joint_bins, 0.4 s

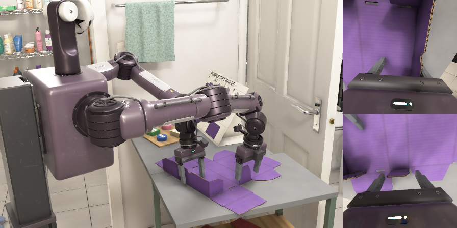R joints 92 9 -118 43 -65 29 36, 635 -110 46, -1 17 -99, 100 8 0, 86. L joints 96 18 -119 90 -53 9 76, 485 26 16, 1 -17 -98, -100 -6 0, 80. Torso joints 718. Base. Camera -249 -1076 716, 48 82 -32, 85 -52 -4

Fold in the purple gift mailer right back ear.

132 121 125 143 117 104 143 200 128 128 128 128 128 128 128 185 128 128 128 128
